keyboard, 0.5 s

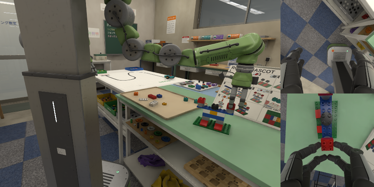R 430 241 611, -1 100 1, 59 0 81, 29, tips 18 -22 145, 18 23 146, -18 7 141, -18 -8 141. L -425 212 1182, 0 100 0, 96 0 -27, 126, tips 18 74 147, 18 -74 147, -18 -74 147, -18 74 147. Base. Camera 369, 0 30 95, 100 -1 0

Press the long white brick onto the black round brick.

R> r3 z14 thumb 0 -7 1 index 0 7 0 middle 0 21 5 ring 0 -19 5
